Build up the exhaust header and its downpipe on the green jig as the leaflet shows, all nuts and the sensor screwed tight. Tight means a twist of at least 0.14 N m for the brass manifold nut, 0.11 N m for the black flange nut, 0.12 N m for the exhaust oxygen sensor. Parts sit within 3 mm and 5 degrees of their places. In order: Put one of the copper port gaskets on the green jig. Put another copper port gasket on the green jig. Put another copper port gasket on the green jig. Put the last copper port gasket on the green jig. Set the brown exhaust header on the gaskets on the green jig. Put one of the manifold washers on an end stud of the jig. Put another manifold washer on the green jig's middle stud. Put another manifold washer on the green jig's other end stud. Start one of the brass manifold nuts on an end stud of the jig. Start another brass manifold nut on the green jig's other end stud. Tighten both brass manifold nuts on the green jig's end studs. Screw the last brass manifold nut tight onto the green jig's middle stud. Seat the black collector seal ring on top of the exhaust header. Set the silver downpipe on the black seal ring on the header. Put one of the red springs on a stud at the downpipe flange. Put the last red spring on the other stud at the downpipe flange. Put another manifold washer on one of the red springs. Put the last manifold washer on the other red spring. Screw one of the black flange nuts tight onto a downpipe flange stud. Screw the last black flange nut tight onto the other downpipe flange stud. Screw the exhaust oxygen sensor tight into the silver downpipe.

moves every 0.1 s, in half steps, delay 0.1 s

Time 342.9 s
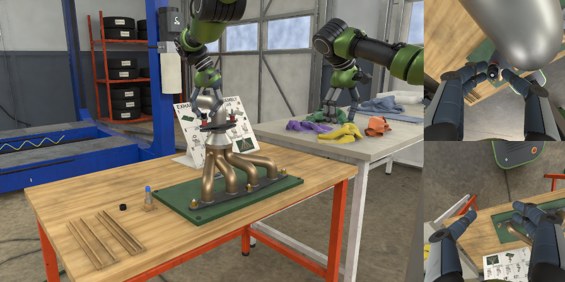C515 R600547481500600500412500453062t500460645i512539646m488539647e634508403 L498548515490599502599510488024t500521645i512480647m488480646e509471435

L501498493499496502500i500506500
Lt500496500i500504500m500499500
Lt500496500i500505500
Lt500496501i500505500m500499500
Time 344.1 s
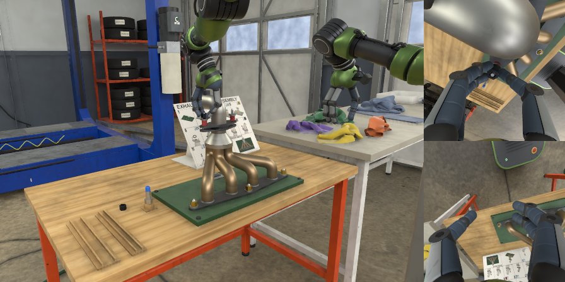C515 R600547481500600500412500453062t500460645i512539646m488539647e634508403 L498548514486598511579518442010t500514645i512489648m488484646e511470436

L495496491505650504500t500484493i500514494m500511496
L492494494502650501500
L491496495502650501500
L491494498499650502500
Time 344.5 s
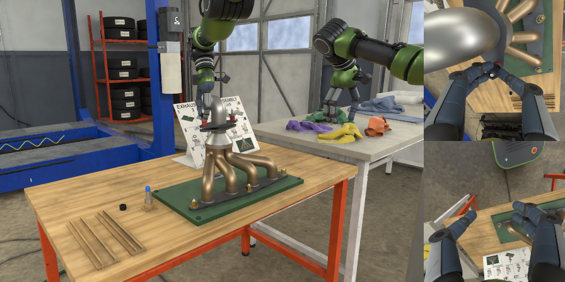C515 R600547480500600500412500453062t500460645i512539646m488539647e634509403 L498548513498598521514521403009t500513645i512490647m488484646e514470436

L493496499500652503500
L493496502500652503500
L495496503500652503500
L495496506498652506500
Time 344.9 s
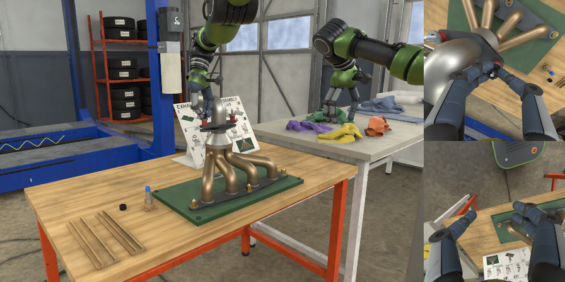C515 R600547480500600500412500453062t500460645i512539646m488539647e634509403 L497548513513598516440521423009t500513645i512490647m488484646e516472435

L498496506497652513500
L501496508498652519500
L504498508501652518500
L505498507502652514500
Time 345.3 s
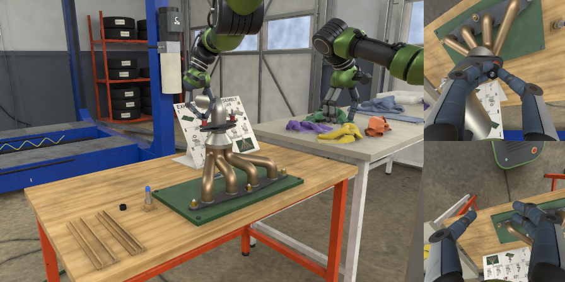C515 R600547480500600500412500453062t500460645i512539646m488539647e634508403 L496548514515599501402515490009t500513645i512490647m488484646e518478431

L505498507504652508500
L506498505505650504500
L506498505504640501500
L506498505506622499500
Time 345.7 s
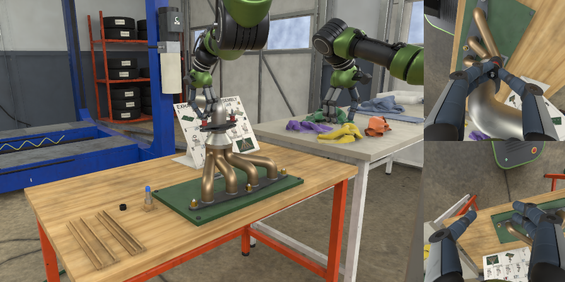C515 R600547480500600500412500453062t500460645i512539646m488539647e634508403 L496548514509599492418512556009t500513645i512490647m488484646e520487423

L506496502506584499500
L506498502504548498500
L504496501504520498500
hold
